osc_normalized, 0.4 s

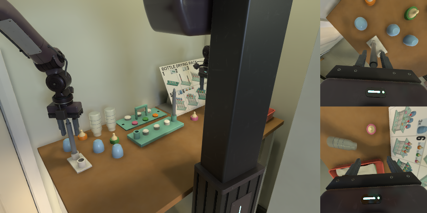R 402 -373 156, 0 0 -100, 100 6 0, 78. L 363 355 133, 0 0 -100, -50 -87 0, 41. Base. Camera -421 395 556, 79 -45 -41, -50 -87 -1

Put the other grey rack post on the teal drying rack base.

[0.000, 0.000, 0.000, 0.000, 0.000, 0.000, -0.42, -0.003, -0.002, -0.012, 0.000, 0.000, 0.000, 0.98, 0.000, 0.000, 0.000]
